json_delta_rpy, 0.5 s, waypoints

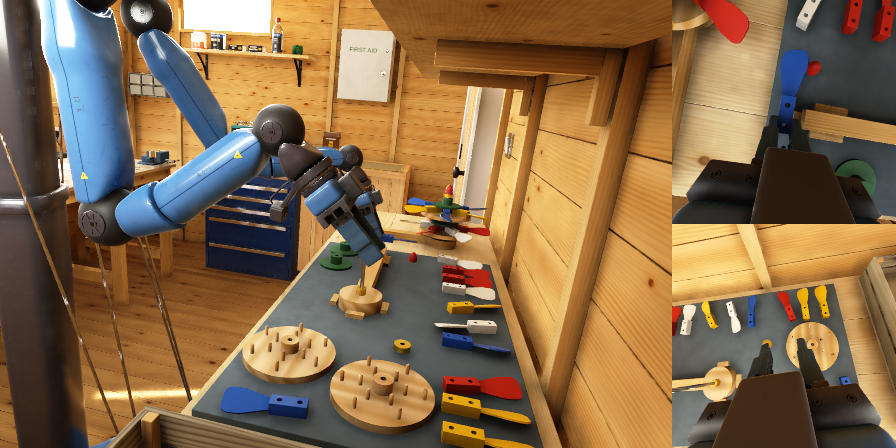R 505 -371 215, 64 -23 -73, -34 -94 0, 36. L 682 182 70, 40 -17 -90, -39 -92 0, 19. Base. Camera 321 -977 432, 19 94 -27, 98 -18 8

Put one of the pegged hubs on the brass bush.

{"right": {"position": {"x": 0.2, "y": -0.2, "z": -0.2}}, "left": {"position": {"x": 48.1, "y": -14.6, "z": -27.0}, "rotation": {"roll": -0.1, "pitch": -0.1, "yaw": 0.4}, "grip": 0.00}, "base": {"forward": -0.1, "left": 0.0, "turn_left": 0.0}}
